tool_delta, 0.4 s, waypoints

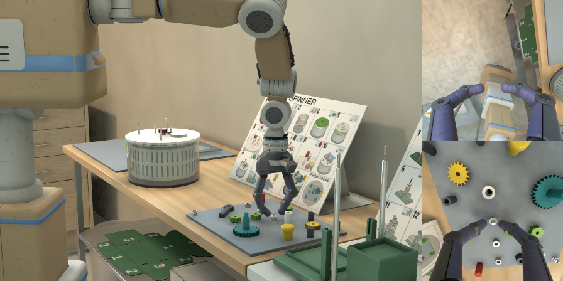R 149 466 1406, 0 100 0, -94 0 -34, 20, tips 0 -18 146, 0 18 146. L -591 249 1864, -2 100 -1, 97 2 23, 26, tips 0 22 130, 0 -21 130. Base. Camera 500, 0 21 98, 100 1 0

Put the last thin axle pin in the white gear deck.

R500501501500499500491t500505500i500495500 L500499499500500500501t500501499i500500500
